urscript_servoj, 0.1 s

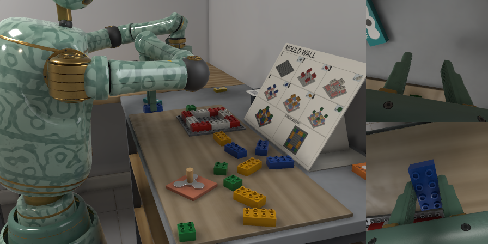R joints 100 3 -82 108 130 -124 -30, 389 50 74, 0 -1 -100, 5 100 -1, 30. L joints 106 48 -80 91 134 -124 -12, 575 284 112, 0 -1 -100, 99 -14 1, 41. Torso joints 187. Base. Camera 63 -1149 459, 32 88 -34, 93 -35 -3
servoj([1.7509, 0.0604, -1.4290, 1.8873, 2.2732, -2.1565, -0.5214]) # right
rq_move(184) # right
servoj([1.8484, 0.8460, -1.3943, 1.5913, 2.3314, -2.1619, -0.2072]) # left
rq_move(159) # left
set_torso([0.187])
set_base([0.000, 0.000, 0.0000])

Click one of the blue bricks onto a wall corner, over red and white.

servoj([1.7487, 0.0841, -1.3824, 1.7396, 2.2893, -2.2133, -0.6283]) # right
rq_move(252) # right
servoj([1.8491, 0.8461, -1.3943, 1.5909, 2.3324, -2.1626, -0.2072]) # left
